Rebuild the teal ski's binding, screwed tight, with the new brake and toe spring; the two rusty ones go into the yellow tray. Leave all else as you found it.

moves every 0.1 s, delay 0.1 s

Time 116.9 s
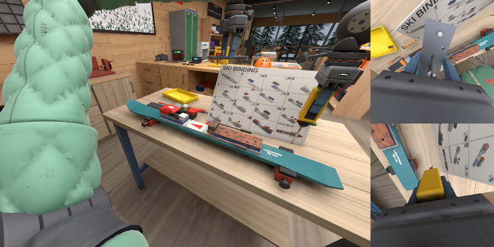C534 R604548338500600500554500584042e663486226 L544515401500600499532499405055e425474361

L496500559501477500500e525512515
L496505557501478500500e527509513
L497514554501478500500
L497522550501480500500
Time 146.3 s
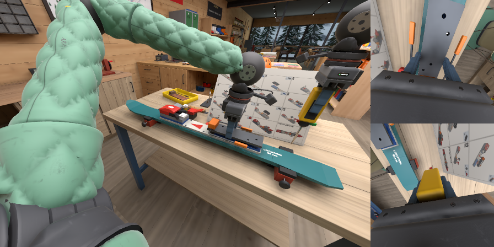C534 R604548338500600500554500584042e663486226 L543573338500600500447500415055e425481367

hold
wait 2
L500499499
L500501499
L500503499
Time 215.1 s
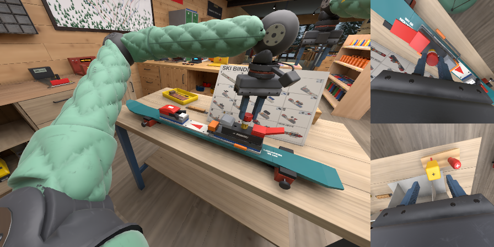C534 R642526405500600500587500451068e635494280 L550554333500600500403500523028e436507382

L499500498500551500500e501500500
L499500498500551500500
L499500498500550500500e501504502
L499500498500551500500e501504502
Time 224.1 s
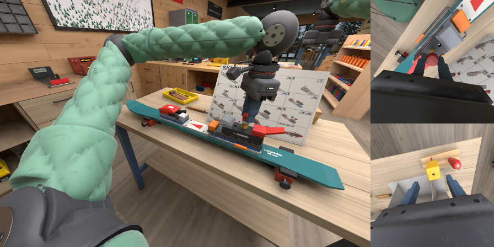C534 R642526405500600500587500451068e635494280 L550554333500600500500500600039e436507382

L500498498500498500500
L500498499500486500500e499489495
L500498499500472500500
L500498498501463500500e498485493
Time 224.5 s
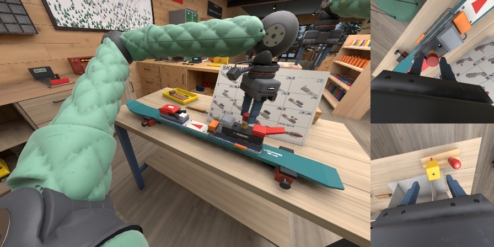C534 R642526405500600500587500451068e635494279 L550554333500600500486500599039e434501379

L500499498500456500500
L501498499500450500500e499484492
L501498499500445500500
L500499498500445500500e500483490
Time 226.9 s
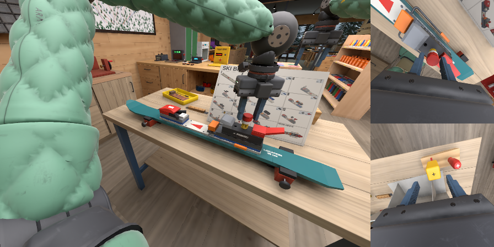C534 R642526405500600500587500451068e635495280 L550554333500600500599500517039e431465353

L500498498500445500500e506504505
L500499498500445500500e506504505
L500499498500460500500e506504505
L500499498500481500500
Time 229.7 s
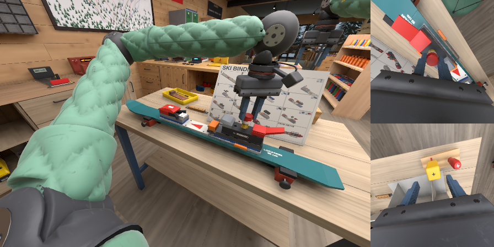C534 R642525405500600500587500451068e635494280 L550554333500600500401500515028e436507382

L499500498500551500500e503507503
L499500498500551500500e502504501
L500500498500551500500
L499500498500552500500e501501501
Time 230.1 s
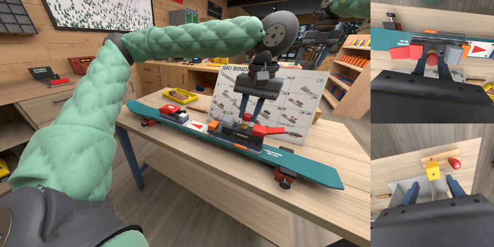C534 R642525405500600500587500451068e635494280 L550554333500600500438500579028e436507382

L500500498500551500500
L499500498500542500500
L499500498500522500500
L499500498500507500500
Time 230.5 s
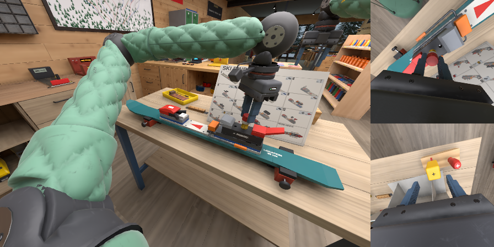C534 R642526405500600500587500451068e635494280 L550555333500600500497500600028e436508383

hold
hold
L500499499500500500500
hold
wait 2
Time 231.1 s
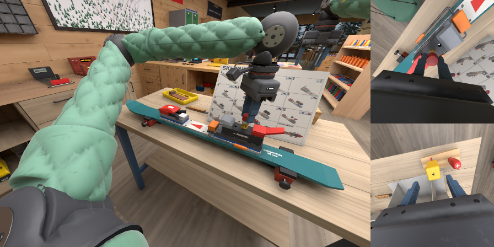C534 R642526405500600500587500451068e635494280 L551555333500600500499500600028e436508383

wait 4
L500499499500500500511
L500499498e501500500
L500499498500501500500e500496498
Le501498499
L500498498500498500500
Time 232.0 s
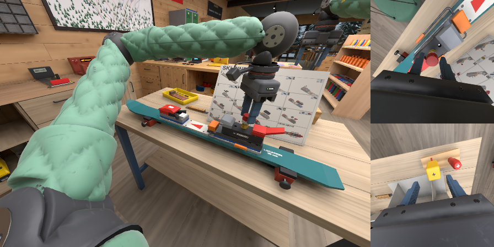C534 R642526405500600500587500451068e635494280 L550555333500600500500500600039e435506382

L500499498500485500500e499489495
L500499499500471500500
L500498498500463500500e499485493
L500498498500456500500
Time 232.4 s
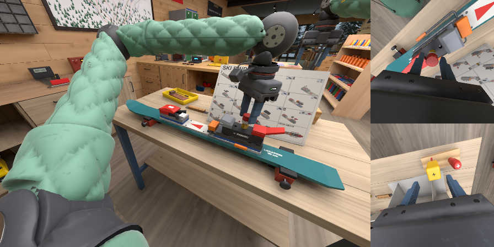C534 R642526405500600500587500451068e635494280 L550555333500600500471500596039e433499378

L501499499500448500500e500483491
L500498499501444500500e500483490
L500498499500444500500
L500498498500445500500e501480488
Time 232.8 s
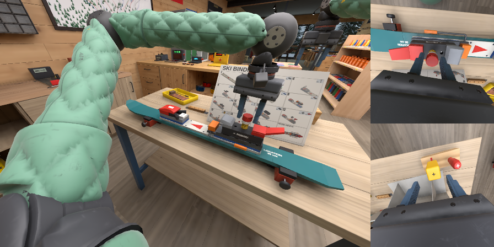C534 R642526405500600500587500451068e635494280 L550555333500600500413500550039e431490373

L501498498500445500500
L501499498500448500500e503487492
L500498499500451500500e503492495
L500499499500450501500
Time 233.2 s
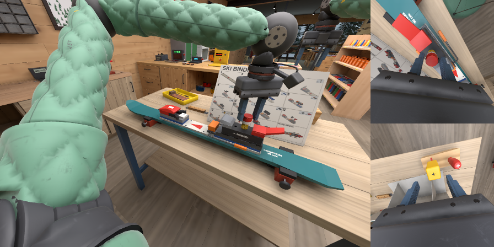C534 R642526405500600500587500451068e635495280 L551555333500600500404500472039e431482368

L500498499500448501500e504480486
L500498498500446500500
L500499498501445500500e504478482
L500498498501444500500
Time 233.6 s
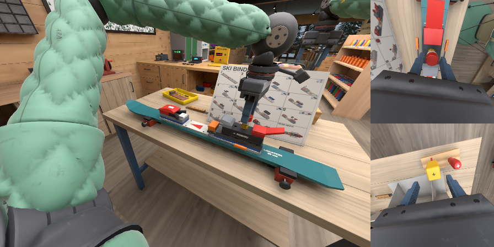C534 R642526405500600500587500451068e635495280 L550555333500600500451500413039e430471359

L501498499500444500500e507480483
L501498499500445500500e506491494
L500499499500445500500e505501502
L500499499500445500500e505504504
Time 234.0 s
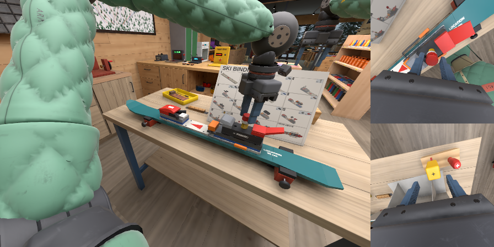C534 R642526405500600500587500451068e635495280 L551555333500600500531500405039e431465354

L500499499500445500500e505504505
L500499498500444500500e505503505
L500499498500445500500e505503505
L500499499500444500500e505504505
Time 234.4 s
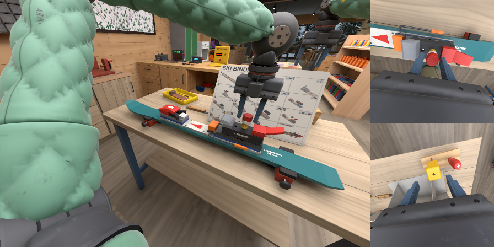C534 R642526405500600500587500451068e635495280 L550555333500600500591500458039e431465354

L500498499500445500500e505504505
L500498499500446500500e505504505
L500499498500444500481e505504504
L500499498500445500500e505504504
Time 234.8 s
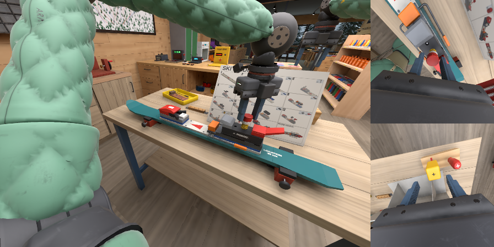C534 R642526405500600500587500451068e635495280 L550555333500600500593500538039e431465354

L500498498500446500500e505504504
L500498499501460500500e506504505
hold
L500499498500512500500
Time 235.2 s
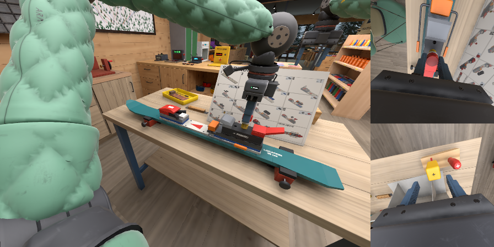C534 R642526405500600500587500451068e635494280 L550555333500600500550500586028e431465354

L500499498500538500500e504523522
L500499498500552500500e504531528
L500499498500556500500e504533528
L500499498500556500500
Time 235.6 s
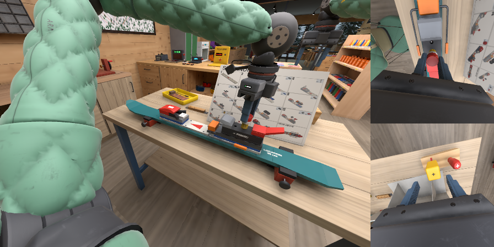C534 R642526405500600500587500451068e635494280 L550555333500600500588500547028e430474362

L500499498500557500500e506532525
L500499498500556500500
L499499498500557500500e507531522
L499499498500555500500e507531521
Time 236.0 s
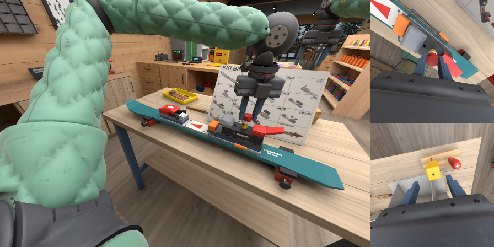C534 R642526405500600500587500451068e635494280 L550555333500600500594500465028e431486370

L499499498500554500500e508530519
L500499498500555500500
L499499498500557500500e508528516
L499499498500557500500e508531517
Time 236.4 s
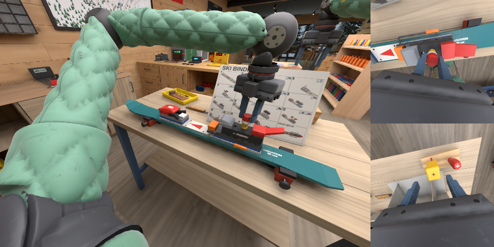C534 R642526405500600500587500451068e635494279 L550555333500600500540500408028e433496376

L499499498500556501500
L499499498500556500500e509526513
L499499498500555500500e509529514
L499499498500555500500
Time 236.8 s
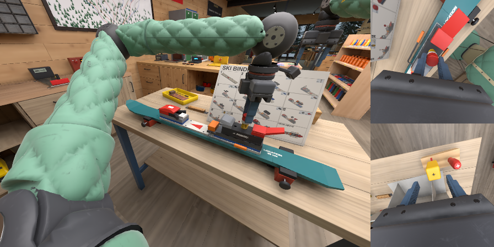C534 R642526405500600500587500451068e635494279 L550555333500600500460500408028e435505381

L499499498500553500500e504507503
L499499498500551500500
L499499498500550500500e503505502
L499499498500551500500
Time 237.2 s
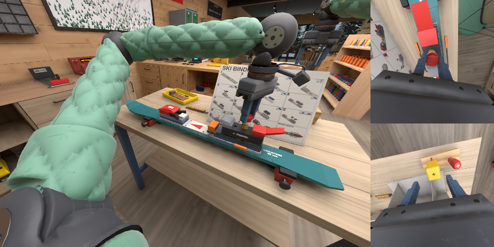C534 R642526405500600500587500451068e635494279 L550555333500600500407500462028e435507382

L499499498500551500500
L499499498500550500500e502501500
L499499498500550500500
L499499498500551500500e502504502
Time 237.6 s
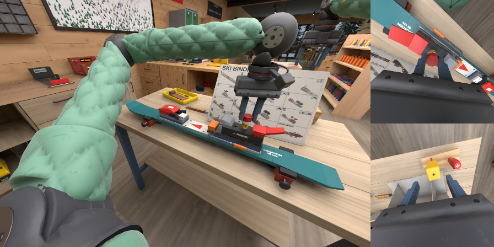C534 R642526405500600500587500451068e635494279 L550555333500600500406500535028e436507382

L499499498500551500500e502503502
L500499498500550500500
L500499498500552500500e502504502
L500499498500550500500
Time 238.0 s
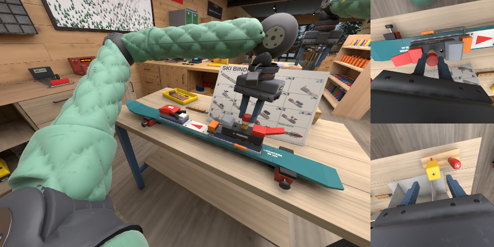C534 R642526405500600500587500451068e635494279 L550555333500600500456500590028e436507382

L499499498500539500500
L499499498500519500500
hold
hold
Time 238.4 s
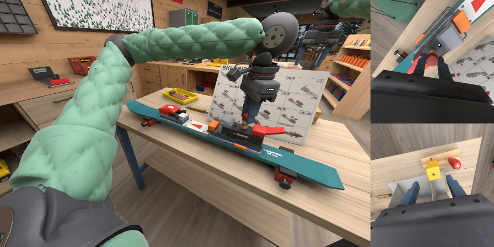C534 R642526405500600500587500451068e635494279 L550555333500600500500500600028e436509383

L500499499
hold
hold
hold
L500499499500500500500
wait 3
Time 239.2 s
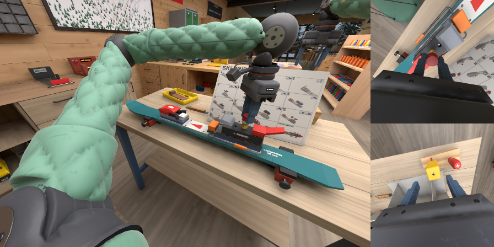C534 R642526405500600500587500451068e635494280 L551555333500600500500500600028e436509383

L500499499500500500511
hold
L500499498e500497499
Le499495498
hold
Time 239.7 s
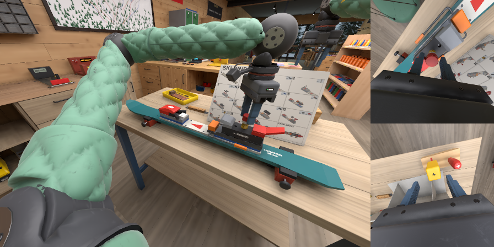C534 R642526405500600500587500451068e635494280 L550555333500600500500500600039e436506382

L500498498500490500500e499491496
L500498499500475500500
L500498498500466500500
L500499498500458500500e499488494
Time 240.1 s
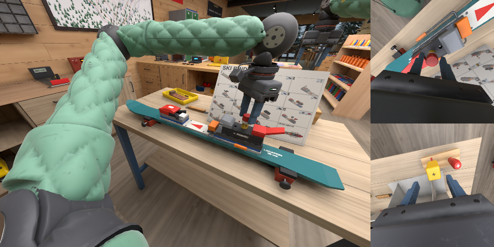C534 R642526405500600500587500451068e635494280 L550555333500600499470500596039e434500379

L501498499501451500500
L501498499501447500500e499483491
L500498498500444500500
L500499498500444500500e499482490
